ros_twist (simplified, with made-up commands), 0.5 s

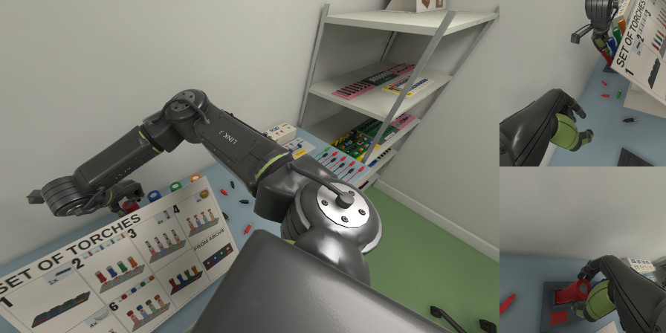R 556 -156 126, -1 -1 -100, 53 -85 0, 42, tips 15 18 124, 24 75 126, 6 75 125, -10 40 60, -22 40 54. L 556 196 232, 0 0 -100, -50 87 0, 13, tips 15 -27 124, 15 -66 125, 7 -44 74, -10 -40 66, -21 -39 60. Base. Head -59 44. Camera 67 -69 618, 37 -62 -70, -86 -51 0

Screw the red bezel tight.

right_twist: {linear: {x: 0.002, y: -0.002, z: 0.000}, angular: {x: 0.02, y: 0.02, z: 1.82}}
right_gripper: {position: 0.042}
right_thumb: {thumb_x: 0.000, thumb_y: 0.000, thumb_z: 0.000}
right_index: {index_x: 0.000, index_y: 0.000, index_z: 0.000}
right_middle: {middle_x: 0.000, middle_y: 0.000, middle_z: 0.000}
right_ring: {ring_x: 0.000, ring_y: 0.000, ring_z: 0.008}
right_little: {little_x: 0.001, little_y: -0.003, little_z: 0.006}
left_twist: {linear: {x: 0.000, y: -0.001, z: 0.000}, angular: {x: 0.00, y: 0.00, z: 0.00}}
left_gripper: {position: 0.012}
left_thumb: {thumb_x: 0.000, thumb_y: 0.000, thumb_z: 0.000}
left_index: {index_x: 0.000, index_y: 0.000, index_z: 0.000}
left_middle: {middle_x: 0.000, middle_y: 0.000, middle_z: 0.000}
left_ring: {ring_x: 0.000, ring_y: 0.000, ring_z: 0.000}
left_little: {little_x: 0.000, little_y: 0.000, little_z: 0.000}
cmd_vel: {linear: {x: 0.000, y: 0.000}, angular: {z: 0.000}}
head: {pan: 0.00, tilt: 0.00}
